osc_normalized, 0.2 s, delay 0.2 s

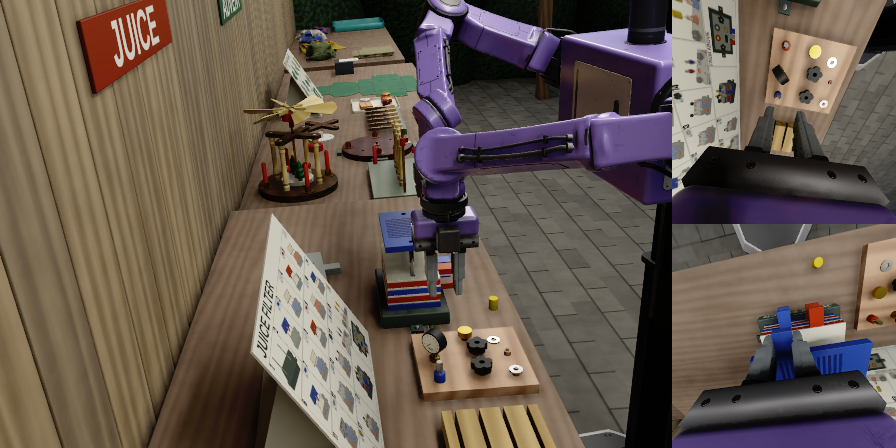R 422 -54 1018, 0 -1 -100, 14 99 -1, 25. L 499 238 1032, 1 0 -100, -99 13 -1, 29. Base. Camera 761 1123 1548, -10 -91 -40, -99 15 -8

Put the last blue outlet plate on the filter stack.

[0.000, 0.002, -0.057, 0.000, 0.000, 0.000, 1.00, 0.000, 0.000, 0.000, 0.000, 0.000, 0.000, 0.39, 0.000, 0.000, 0.000]
